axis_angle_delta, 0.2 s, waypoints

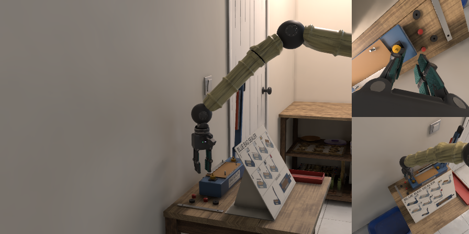R 845 -600 123, 0 0 -100, 100 -4 0, 33. Base. Camera 1433 1053 691, -27 -94 -19, -96 28 -3

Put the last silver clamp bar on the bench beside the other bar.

position: -3.6 -4.4 0.5; rotation: -0.01 0.03 -1.00 16.0
base: 0.0 0.0 0.0
